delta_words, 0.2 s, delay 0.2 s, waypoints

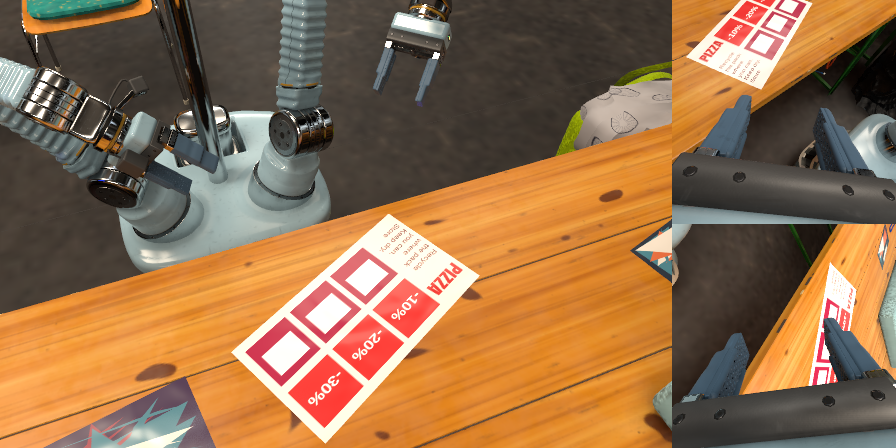R -222 629 609, 75 66 1, 65 -74 -16, 78. L 108 578 752, -34 59 -73, -90 3 44, 65. Camera 1490, 0 78 63, 100 0 0

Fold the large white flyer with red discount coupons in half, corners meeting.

R right 50 down 33 away 10 tipnear 33 ccw 10 tipleft 2 close 3 L right 14 down 12 near 73 tipaway 0 close 10
